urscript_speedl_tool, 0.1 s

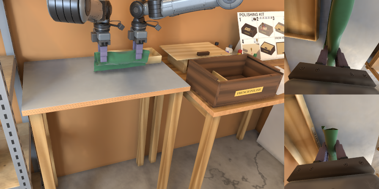R 3 413 1064, 0 100 0, 35 0 -94, 27. L -150 412 1005, 0 100 0, 36 0 -93, 27. Base. Camera 1354, 3 51 86, 100 -6 0

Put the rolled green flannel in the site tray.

speedl(in_tool([0.211, -0.014, 0.008, -0.01, -0.01, -0.04]), a=5) # right
rq_move(192) # right
speedl(in_tool([0.213, -0.008, 0.011, 0.00, -0.03, -0.05]), a=5) # left
rq_move(192) # left
set_base([0.000, 0.000, 0.00])
